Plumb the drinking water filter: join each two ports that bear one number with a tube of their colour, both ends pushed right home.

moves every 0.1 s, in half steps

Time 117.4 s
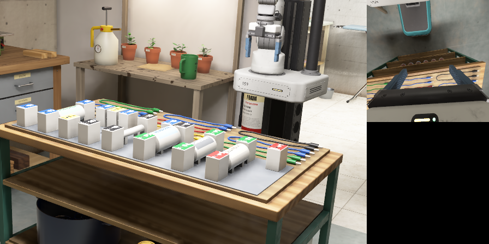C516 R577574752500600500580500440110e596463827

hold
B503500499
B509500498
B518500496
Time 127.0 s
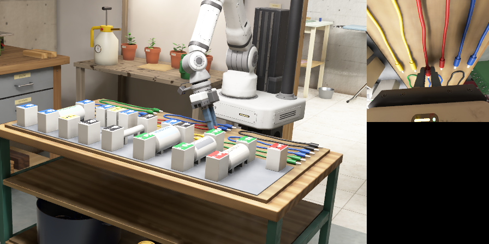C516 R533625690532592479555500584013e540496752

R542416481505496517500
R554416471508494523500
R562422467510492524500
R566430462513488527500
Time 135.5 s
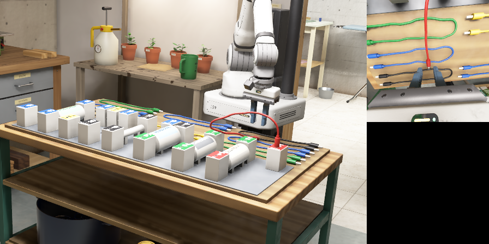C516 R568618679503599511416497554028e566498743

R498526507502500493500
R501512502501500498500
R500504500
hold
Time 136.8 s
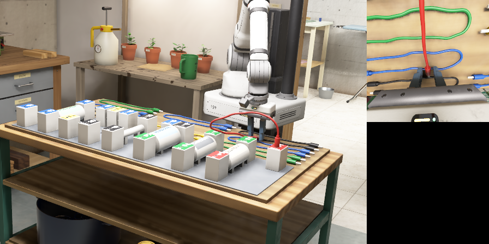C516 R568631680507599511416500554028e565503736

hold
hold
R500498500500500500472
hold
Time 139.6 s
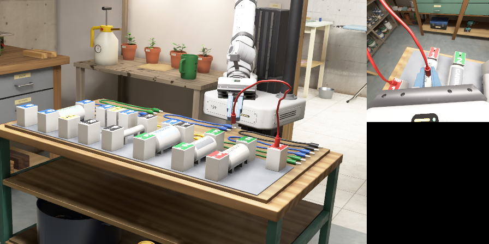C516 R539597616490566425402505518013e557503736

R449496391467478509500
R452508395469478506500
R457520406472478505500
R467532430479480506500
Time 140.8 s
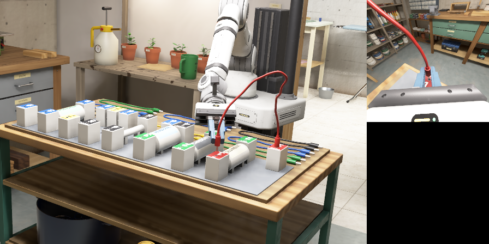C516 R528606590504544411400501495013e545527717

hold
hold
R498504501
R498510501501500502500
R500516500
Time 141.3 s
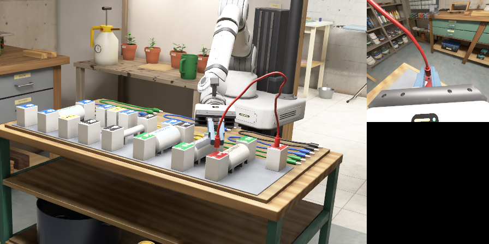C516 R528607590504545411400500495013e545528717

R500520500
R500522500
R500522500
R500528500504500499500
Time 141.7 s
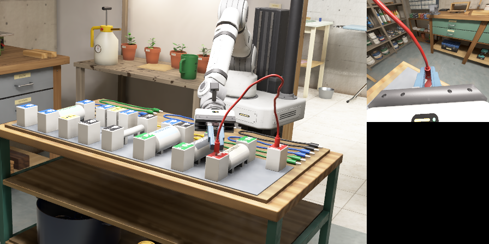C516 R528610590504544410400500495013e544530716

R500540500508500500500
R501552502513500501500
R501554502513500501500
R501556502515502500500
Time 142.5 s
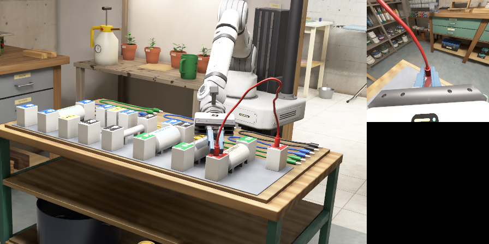C516 R528613590504545411400500495013e544531715

hold
hold
hold
R500494500498500501515
hold
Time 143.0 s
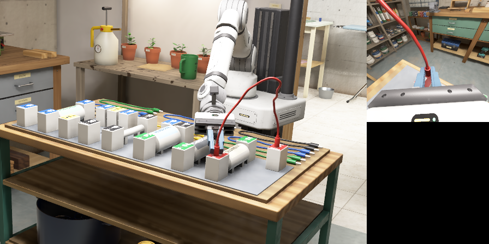C516 R528613590504545411400500495015e544531715

hold
hold
R501502502
R500498508
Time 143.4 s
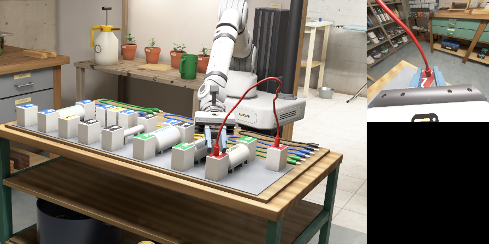C516 R528612590504545411400500496028e544531715

R500492516
R499484535501502498500
R499474550502506493500
R498472556507512488500
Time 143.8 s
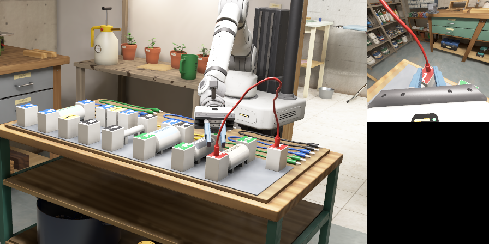C516 R528609597503545411400502497028e545524720

R498476554510520483500
R499480550511524479500
R501480549512526476500
R501480549512526476500
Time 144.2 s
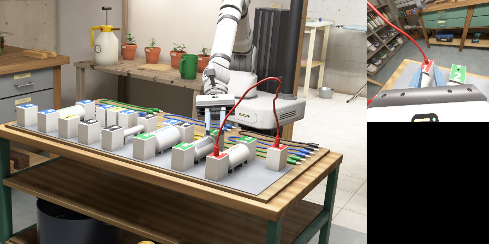C516 R527604608496552415402516515028e547514727

R503480549512526476500
R504482548510526477500
R507480550510526475500
R511480551510528475500
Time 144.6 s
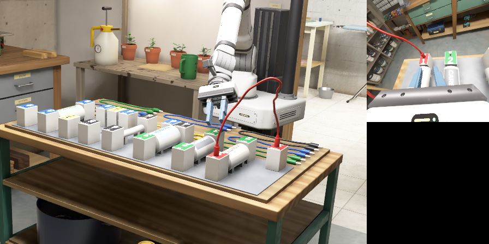C516 R528600618490560421412531535028e550505735

R513480550510528475500
R519484549510526475500
R521484548510526475500
R527484547510526475500
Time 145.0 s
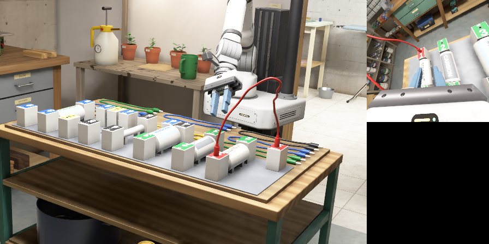C516 R531596629487568428428543554028e554498743

R534486545510524475500
R542490541510524475500
R547494535509524473500
R555500527511524472500
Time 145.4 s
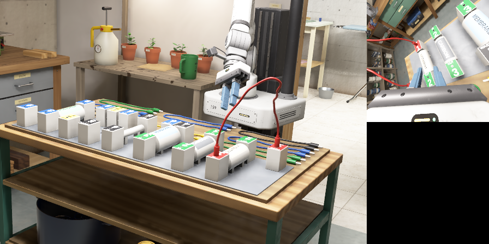C516 R539594638488575435448551569028e558494750

R559504520511522472500
R561508513511522472500
R562512507513522472500
R562516498513522472500
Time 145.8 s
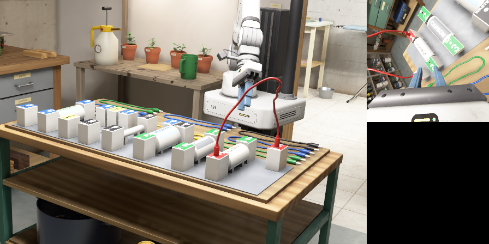C516 R552595641493582444472553580028e562493750

R561520494514522474500
R558522491514524474500
R555524490516524473500
R552526486516522475500
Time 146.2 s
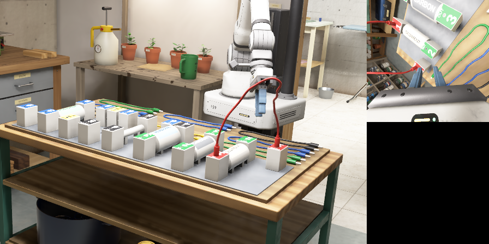C516 R564600640501589454497546588028e565497745

R552526484516522475500
R551528482516524475500
R549530481516524475500
R545532482516522475500
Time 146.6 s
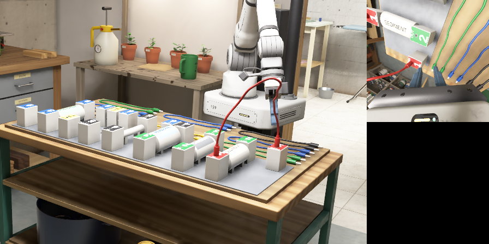C516 R574605637509592463517536592028e567503737

R543532483517522477500
R539534484517524477500
R537538484519524476500
R531540486519524478500
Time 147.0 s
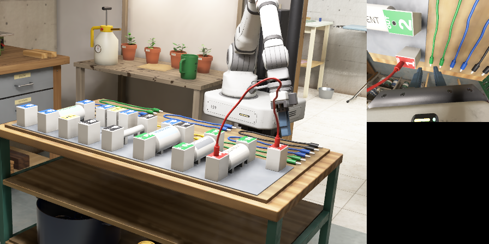C516 R584614633520594474540516590028e569510728

R526542487518522481500
R519542493514518484500
R512538497512512489500
R506526498507506494500
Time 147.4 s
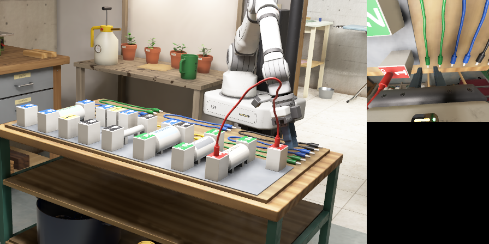C516 R588622631528594482553501585028e569518721

R502514499
hold
R498500501500500500500
hold
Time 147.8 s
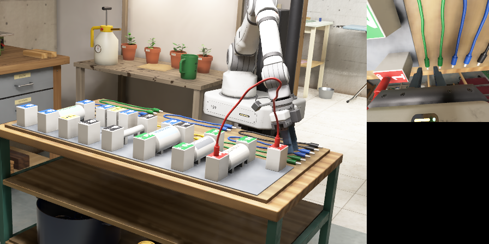C516 R588624631529594482554499584028e569520720

R500500500
R501502502
R500508500
R499518498
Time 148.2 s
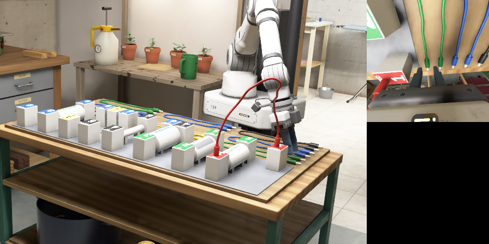C516 R588625631529594482554499584028e569520720

R498534499499502498500
R498542501
R500532500
R500518500
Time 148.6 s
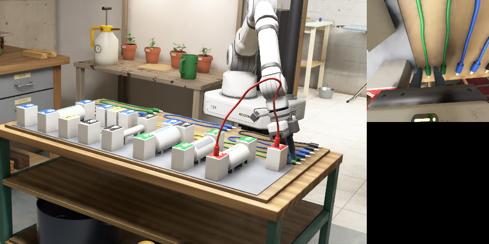C516 R588633631530594482555499584028e568523718

R500506500
hold
R500502500500500500472
hold
hold
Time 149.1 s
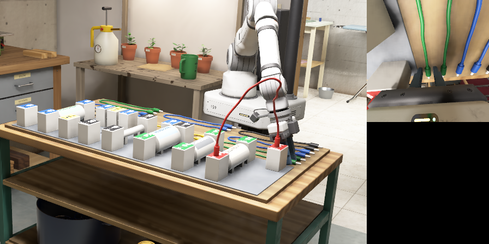C516 R588633631529594482554499584022e568524717

hold
hold
hold
R500500500
R500494500
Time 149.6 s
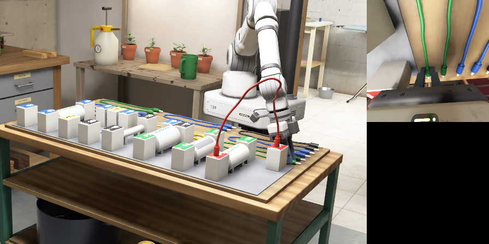C516 R588633631530594482555499584013e568524717

R501484502501498502500
R500464506499496504500
R497448513501492510500
R494440524503484518500
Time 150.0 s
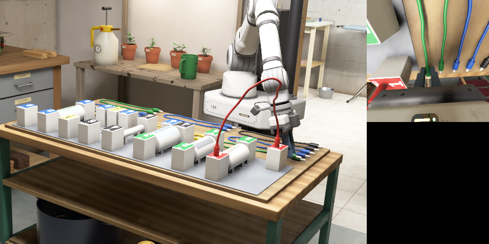C516 R588626632527595483552501586013e569520720

R489438536502478524500
R487442545503476528500
R484446550506478530500
R480450551506478530500
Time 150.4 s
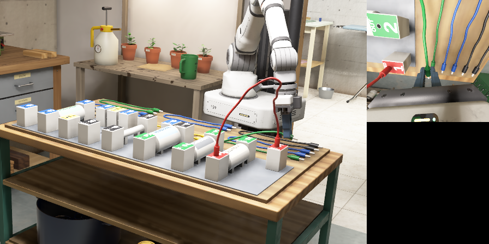C516 R585614641510599488536508593013e572510729

R480450549506478531500
R478450551504480532500
R478450549505480534500
R473450548505482534500
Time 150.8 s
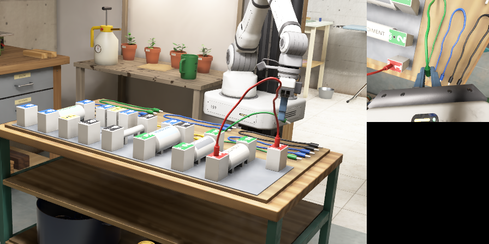C516 R580603651489599491519511598013e575502738

R471452547505482534500
R466452544503484534500
R462452537503484534500
R454458522501486535500
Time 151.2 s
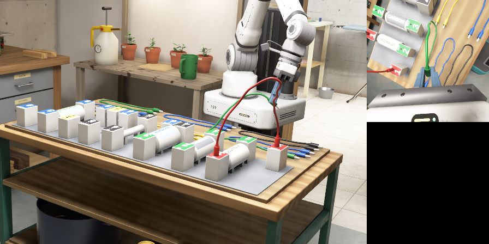C516 R573593660466594489503512599013e576496748

R448468505501490537500
R447482481502492539500
R451498461502492539500
R457512447501490537500
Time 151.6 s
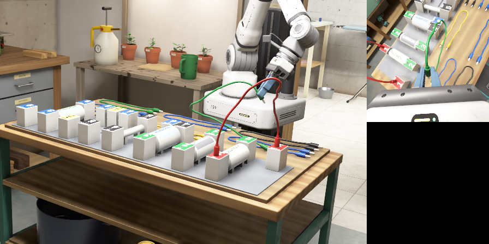C516 R562589657443581487493511599013e578497745

R464518443501490537500
R472522441499490537500
R475524438499488537500
R478526440499488537500
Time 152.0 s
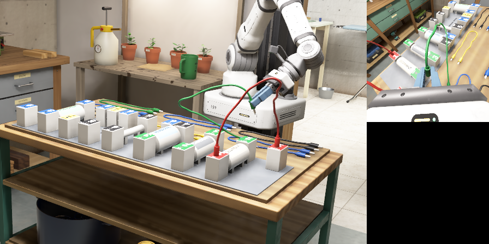C516 R555593644425563482483507598013e581508733

R480528441499488537500
R483532444499488535500
R487534450498488533500
R490534461499490527500
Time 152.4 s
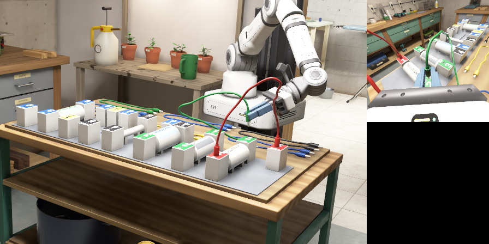C516 R552600632413542475473502596013e585522721

R495534474499492519500
R497524488
R499514498
hold
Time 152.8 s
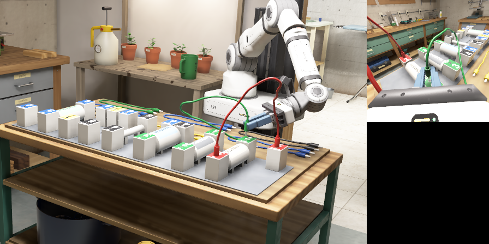C516 R551605629411534472470500595013e586528717

hold
hold
R498506501502500499500
R498514501501500498500
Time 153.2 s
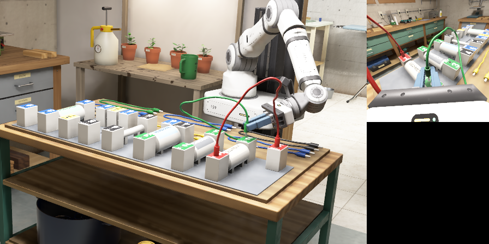C516 R551607629411535472470500595013e586528717

R499518502
R499520502
R500520500
R500524500
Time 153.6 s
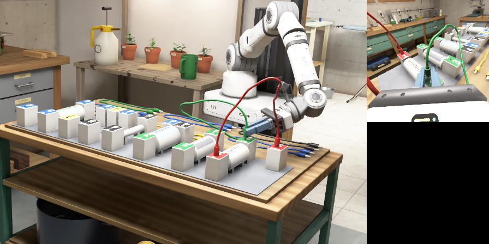C516 R551610629411535472470500595013e586530716

R500528500501500498500
R500532500503500495500
R500538500504500491500
R500544500505500488500
